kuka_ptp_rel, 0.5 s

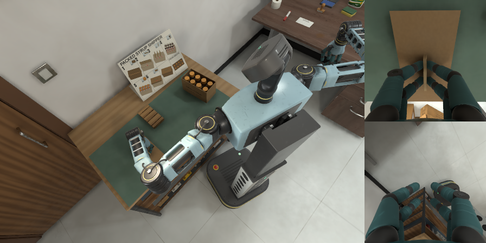R joints 78 125 -88 97 -84 81 -10, 189 -646 170, 0 0 -100, -95 32 0, 20, tips 19 -18 131, 19 18 131, -19 18 131, -19 -18 131. L joints 87 111 -111 110 -98 67 -72, 274 526 57, 0 0 -100, 30 -95 0, 0, tips 19 8 131, 19 -9 131, -19 -8 131, -19 8 131. Torso joints 777. Base. Camera -236 411 1148, 46 -12 -88, -46 -88 -12

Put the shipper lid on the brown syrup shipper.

R: PTP_REL {A1 -0.01, A2 -0.01, A3 0.03, A4 0.04, A5 -0.01, A6 0.02, A7 0.05}
R: GRIP(20.2)
L: PTP_REL {A1 0.33, A2 -5.43, A3 7.80, A4 10.41, A5 0.31, A6 8.68, A7 15.82}
L: GRIP(0.0)
L: SET_index({index_x 0.0, index_y 1.1, index_z -1.0})
L: SET_middle({middle_x 0.0, middle_y 1.3, middle_z -0.8})
L: SET_ring({ring_x 0.0, ring_y -0.7, ring_z -1.2})
